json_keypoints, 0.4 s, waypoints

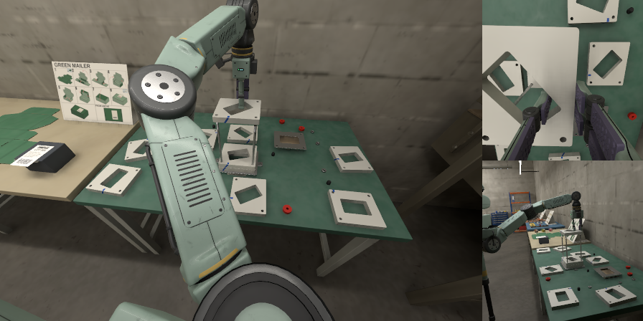R 806 188 271, 0 0 -100, 98 19 0, 30. Base. Camera 234 23 570, 67 20 -71, 28 -96 0
{"arm": {"points": [806.3, 187.9, 391.3, 781.3, 183.0, 271.4, 830.3, 192.4, 271.2]}, "base": [0.0, 0.0, 0.000]}

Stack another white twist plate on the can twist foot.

{"arm": {"points": [807.6, 188.2, 252.2, 796.0, 185.8, 132.3, 817.3, 189.9, 132.1]}}
